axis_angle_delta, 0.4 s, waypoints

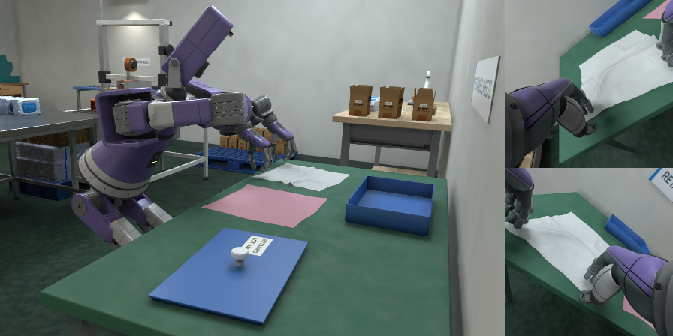R 394 124 32, 1 0 -100, 100 0 1, 25, tips 15 27 124, 21 67 126, 4 66 125, -12 67 121. L 409 314 32, 0 0 -100, -100 0 0, 22, tips 15 -28 124, 21 -63 125, 4 -66 125, -13 -67 121. Base. Camera 933 -1225 386, -38 90 -24, 92 39 3

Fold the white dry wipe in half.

right position: 0.0 0.0 2.0; rotation: -0.37 0.93 -0.07 0.2; gripper: 2.4; thumb: 0.0 0.1 0.0; index: 0.0 -0.1 0.0; middle: 0.0 0.1 0.0; ring: 0.0 0.0 0.0
left position: 0.0 0.0 2.0; rotation: -0.20 0.94 0.27 0.1; gripper: 2.3; thumb: 0.0 0.0 0.1; index: 0.0 -0.3 0.0; middle: 0.0 0.0 0.0; ring: 0.0 0.0 0.1
base: 0.0 0.0 0.0
